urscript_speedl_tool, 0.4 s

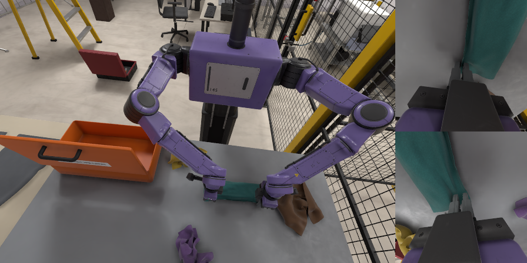R 84 793 272, 0 100 1, -15 1 -99, 10. L 307 792 245, 0 100 0, 15 0 99, 9. Base. Camera 1657, 4 78 62, 100 -4 0

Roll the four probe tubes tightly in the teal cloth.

speedl(in_tool([0.000, -0.001, 0.001, -0.01, 0.00, 0.00]), a=5) # right
rq_move(241) # right
speedl(in_tool([0.000, 0.000, 0.007, 0.00, 0.00, 0.00]), a=5) # left
rq_move(244) # left
set_base([0.000, 0.000, 0.000])
